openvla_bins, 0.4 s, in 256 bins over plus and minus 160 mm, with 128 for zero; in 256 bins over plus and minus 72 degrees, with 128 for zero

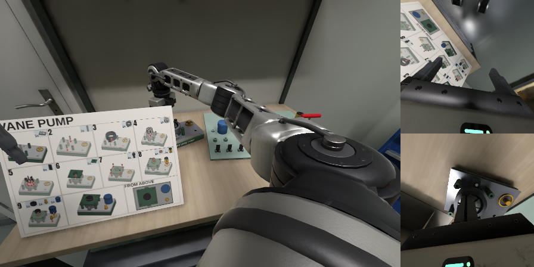R -153 -56 643, 0 81 59, 49 -51 71, 3. L -309 60 172, 0 81 59, -62 46 -64, 110. Base. Head -52 36. Camera 438, 0 -81 -59

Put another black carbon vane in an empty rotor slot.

129 131 130 128 128 128 41 128 128 128 128 128 128 255 128 128 128 128 128
